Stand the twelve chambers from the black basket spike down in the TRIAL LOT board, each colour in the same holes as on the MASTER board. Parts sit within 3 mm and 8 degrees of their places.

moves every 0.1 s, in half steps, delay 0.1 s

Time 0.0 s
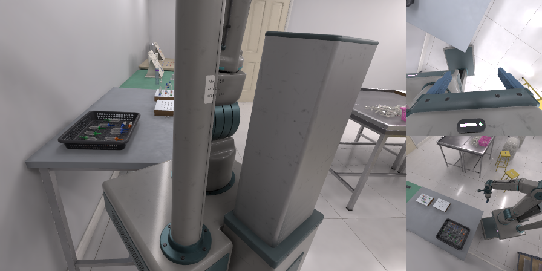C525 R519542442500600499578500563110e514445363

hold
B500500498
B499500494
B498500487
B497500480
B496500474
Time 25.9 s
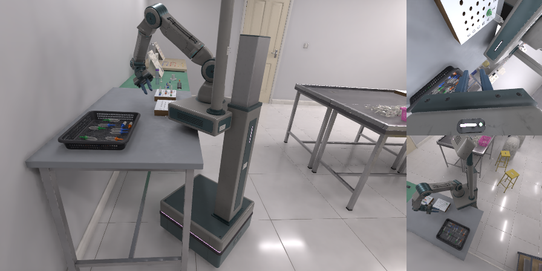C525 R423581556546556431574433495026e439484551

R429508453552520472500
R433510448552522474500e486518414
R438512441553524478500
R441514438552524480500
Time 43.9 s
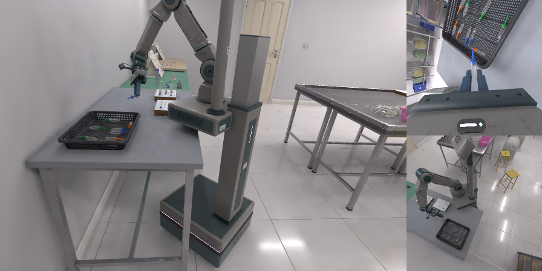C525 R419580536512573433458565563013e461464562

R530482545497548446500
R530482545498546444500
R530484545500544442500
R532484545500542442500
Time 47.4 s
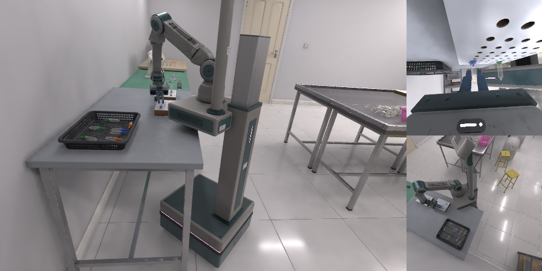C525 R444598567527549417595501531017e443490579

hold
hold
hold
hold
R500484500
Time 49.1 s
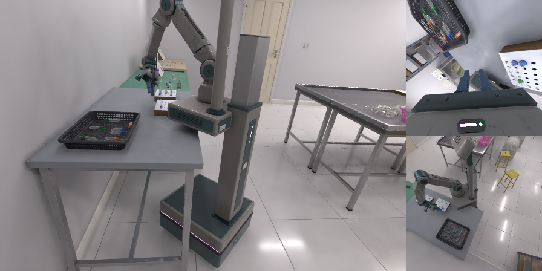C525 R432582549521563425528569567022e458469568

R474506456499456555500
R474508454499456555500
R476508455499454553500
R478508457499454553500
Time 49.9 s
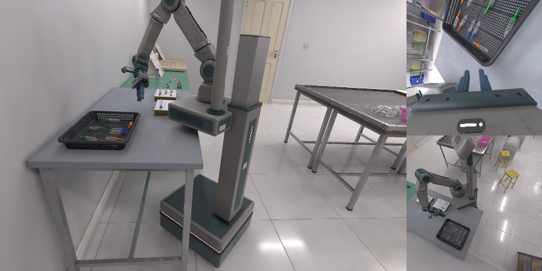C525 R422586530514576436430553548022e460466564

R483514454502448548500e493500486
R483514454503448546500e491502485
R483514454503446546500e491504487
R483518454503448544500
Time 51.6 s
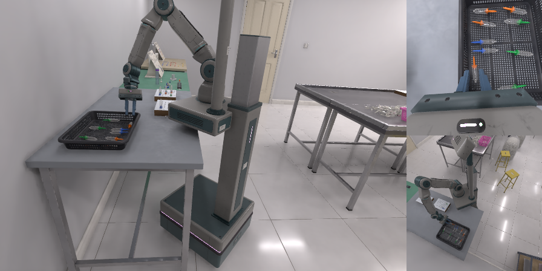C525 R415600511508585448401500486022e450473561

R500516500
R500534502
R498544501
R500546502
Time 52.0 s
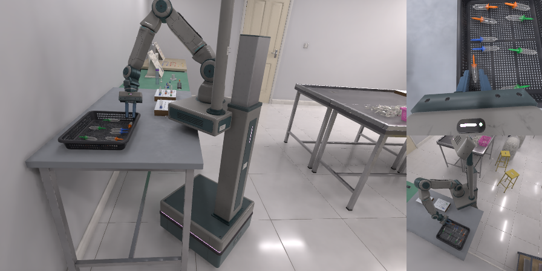C525 R415606511508585447401500486022e446478563

R500540500
R500528500
R500514500
hold
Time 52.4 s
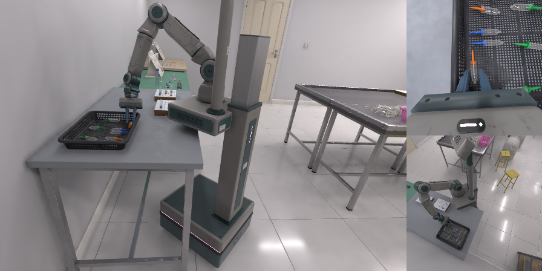C525 R415613511508585447401500486022e442483565

hold
R500500500500502500488
hold
hold
hold
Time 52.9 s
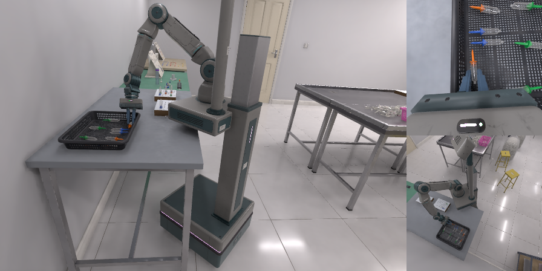C525 R415613511507585447401500487013e442483565

hold
R500500500500500500497
R500500500500500500497
R500500500500500500505
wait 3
R500484500
R500462500
R502434500e539446477
R502418500e550436471
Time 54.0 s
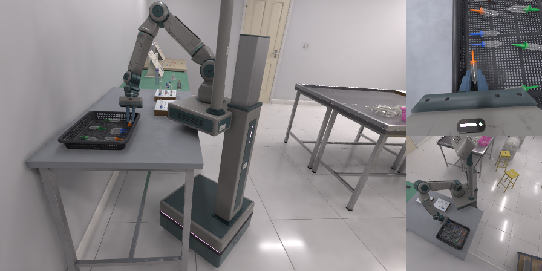C525 R415607511507585447401500487013e447477563

R502428500e547448477
R502452500
R500478500
hold
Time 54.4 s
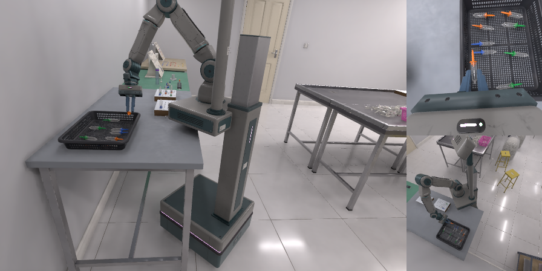C525 R415594511507585447401500487013e454469559

hold
R505492514499502498500
R511484530500510494500
R520476544499526481500
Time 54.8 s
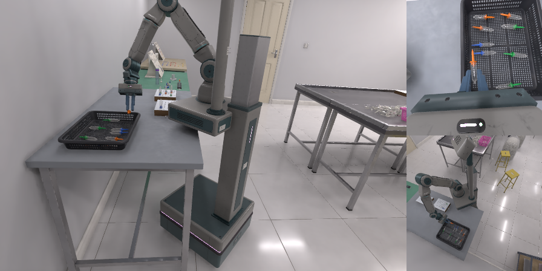C525 R415593513508584447401501488013e456468560

R523474549495540470500
R525474549495548462500
R523476549496550458500
R523476547497552454500
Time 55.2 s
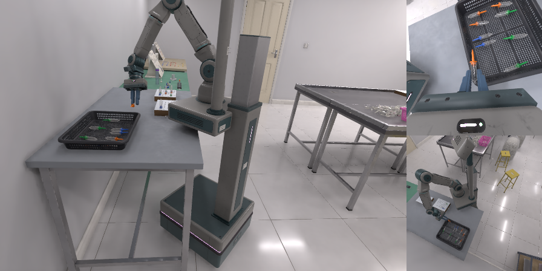C525 R420588523510581442405524518013e461464563

R524476545497552454500
R524478545497550454500
R526480546498550452500
R525480548498548450500e503498503
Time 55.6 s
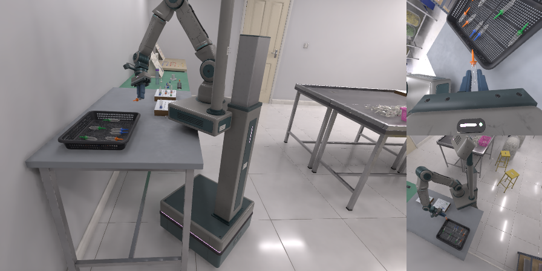C525 R425583533513576436431553549013e464463564

R525480548498548450500e501498502
R528482546500546451500
R528484546501546449500
R530484545501544447500
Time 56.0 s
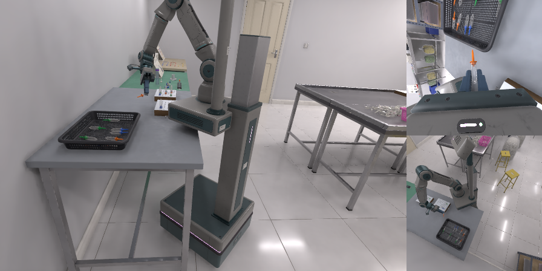C525 R431578543517570431476571566013e465462565

R530486545501544447500
R530488545501542447500
R532488547501542445500
R532488547504540443500
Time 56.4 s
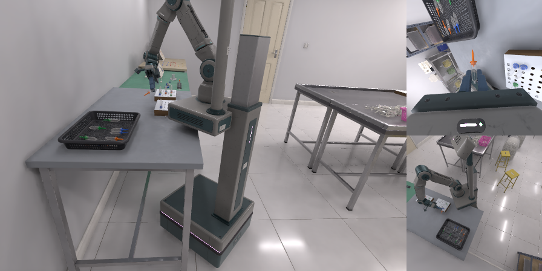C525 R437575552520563425526570566013e464464568

R532490543504540443500
R534492544504538443500
R534494544504536441500
R534496544505536439500
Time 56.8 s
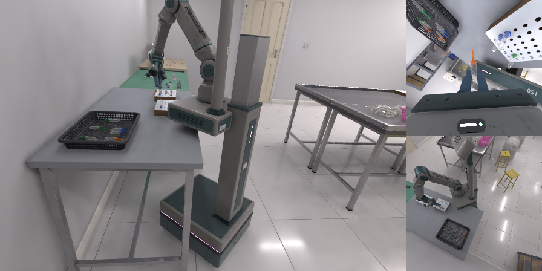C525 R444573562523557421570547554013e462467571

R537500542506534442500
R535520542506532444500e466536520
R532540539504526450500
R518558525502516468500
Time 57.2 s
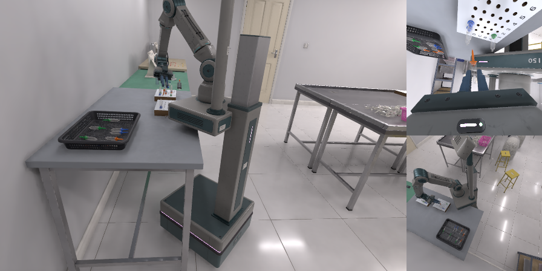C525 R451576571526550417593510535013e455474576

R510562511503506486500
R504550501
R500530500
R500514502500500502500
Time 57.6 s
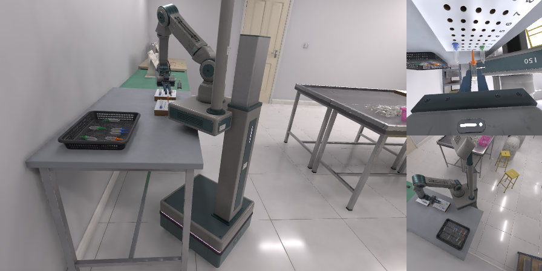C525 R453587573527548416595499530013e450482580

R500504500
hold
hold
R500500500
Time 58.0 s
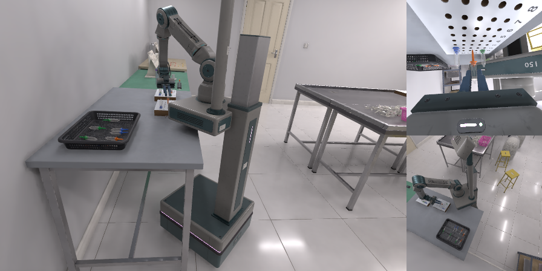C525 R453588574527548416595500530013e450482581

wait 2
R500506500
R500512500
R500524500
R500532500
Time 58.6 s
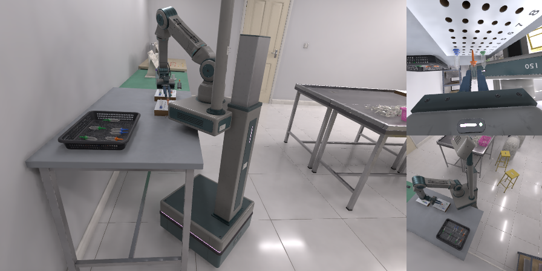C525 R453591573527548416595500530013e449484582

R500536500
R500534500
R500526500
R500516502
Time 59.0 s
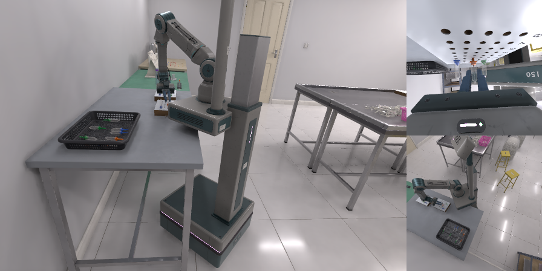C525 R453597573527548416595500530013e446490584

hold
hold
hold
R500500500500500500514
R500500500500500500509
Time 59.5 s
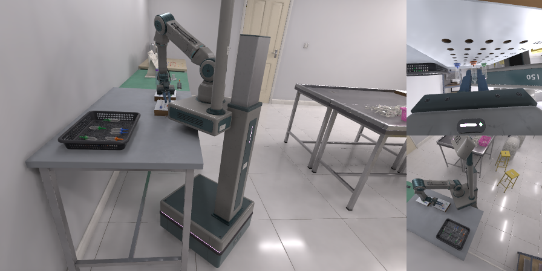C525 R453598574527548416595500530013e446490585

hold
hold
hold
hold
R500484500
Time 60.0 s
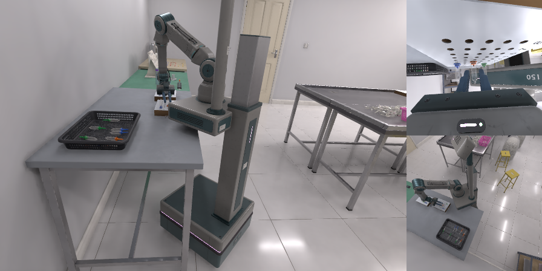C525 R453598574527548416595500530022e446490585

R499464498
R493436494501500502500e522450468
R481416487502500507500e532434454
R449428466506498518500
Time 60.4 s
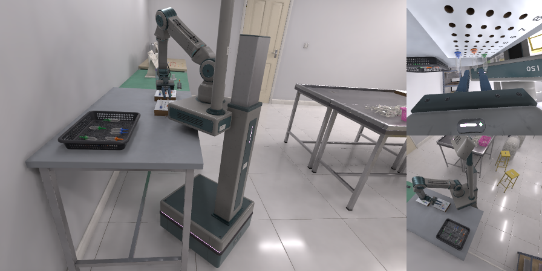C525 R451586572525549417595502530022e451481579

R416458448511496532504
R400482438516494541500
R399492435519492548500
R402496430520490550500
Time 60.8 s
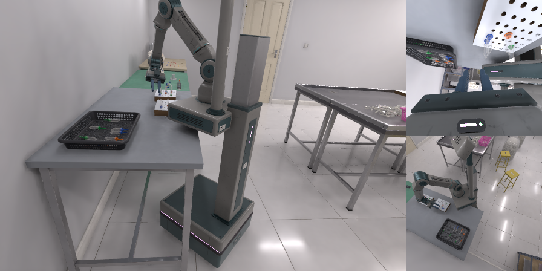C525 R432580560513564424590524536026e456470567

R403500426523488549500
R408502421527486548500
R414504417530486547500e518472436
R420506410530486545500
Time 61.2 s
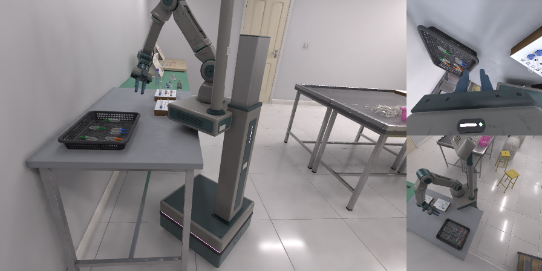C525 R412581544496578438573545551026e461463555

R425508405532484543500
R432510401535482542500
R441510399535482540500
R448514394536480536500
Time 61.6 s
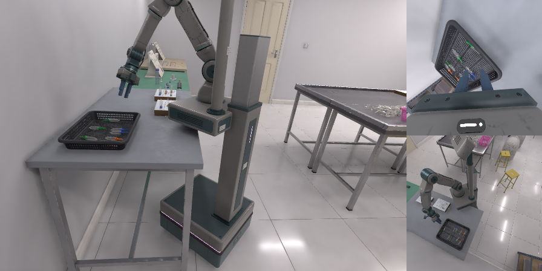C525 R398583523478587456551548571026e463460543

R454516394539480534500
R461516393539482533500
R469518395540482529500
R477518403537484524500
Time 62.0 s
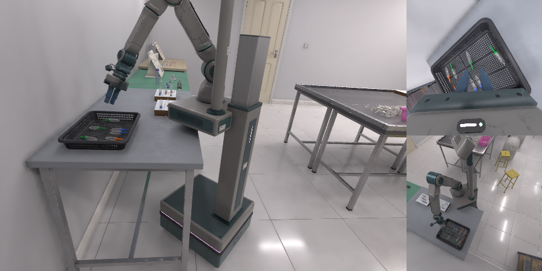C525 R390586501463590477530535589026e463462526

R485516414532484518500e520526369
R490516423529486516500e532534364
R491516428529488516500e546544357
R494518418530488514500e558560350
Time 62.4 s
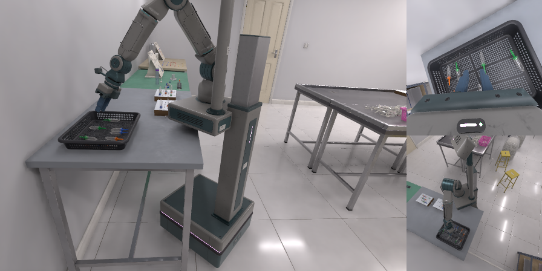C525 R387590484454588493516516597026e469469498

R496524410530490512500e569580346
R497530415524492510500e562586369
R498540434515494506500e539574411
R499540463
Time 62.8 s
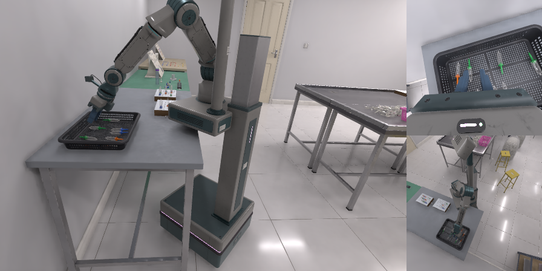C525 R386596467448585504509500600026e481485471

R500532485
R501520496
hold
hold
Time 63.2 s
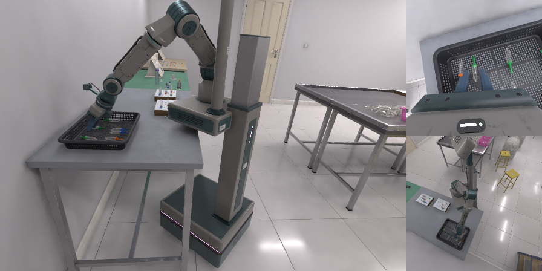C525 R386601465448585505509500600026e480489469

hold
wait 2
R498516501
R498534501
R498544501500502500500
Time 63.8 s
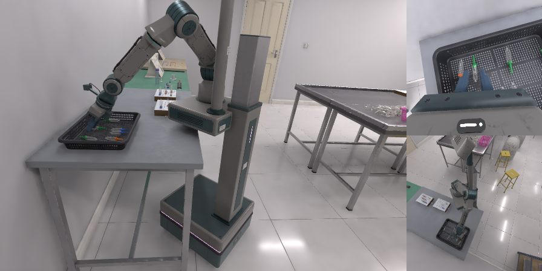C525 R386603465448585505509500600026e478491469

R498544500
R500538500
R500528500
R502514500
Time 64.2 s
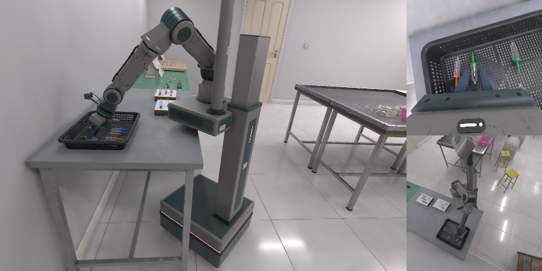C525 R385612465448585505510500600026e474496467

R502504500
hold
R500500500500500500484
hold
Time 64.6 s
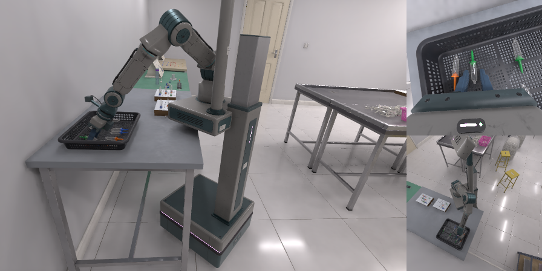C525 R385613465448585505510500600024e474496467

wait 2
R500500502500500500497
R500500502500500500497
R500498500500500502505
hold
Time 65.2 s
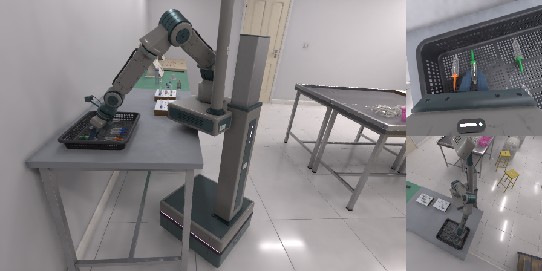C525 R385613466448585505510500600013e474496467

R502500500500500500500
hold
hold
hold
R500482500
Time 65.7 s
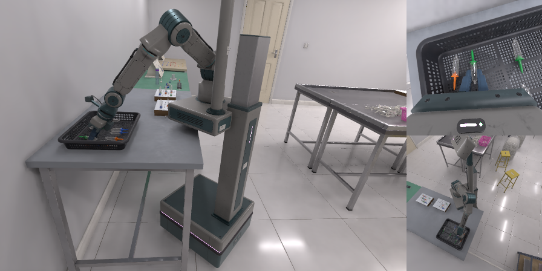C525 R385613466447585505510500600013e474496467

R500462500
R500434500
R500420502
R500428502
